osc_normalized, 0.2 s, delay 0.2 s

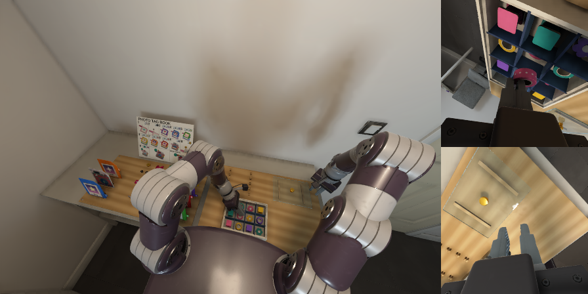R 443 -367 1025, 0 0 -100, -64 -77 0, 20. L 296 -32 926, -27 -57 -77, 94 0 -33, 4. Base. Camera 20 15 1711, 65 14 -74, 21 -98 0

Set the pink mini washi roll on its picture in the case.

[0.000, 0.000, 0.000, 0.000, 0.000, 0.000, 0.58, 0.006, -0.012, -0.013, 0.000, 0.000, 0.000, 0.91, 0.000, 0.000, 0.000]
